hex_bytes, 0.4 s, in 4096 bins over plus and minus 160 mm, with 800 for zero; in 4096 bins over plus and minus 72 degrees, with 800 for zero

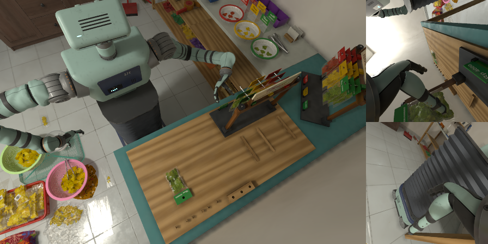R -596 1053 344, 0 100 -1, 49 1 87, 81, tips 13 -10 103, 18 89 104, 3 90 105. L 256 812 507, 43 43 -80, 87 5 49, 81, tips 13 13 102, 17 -88 105, 3 -92 104. Base. Camera 1749, 4 91 41, 100 -4 0

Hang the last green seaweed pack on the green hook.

8027FD80280080080000080080080080080080080080080092D38B97188C92B7F4000800800800800800800800800800800800800
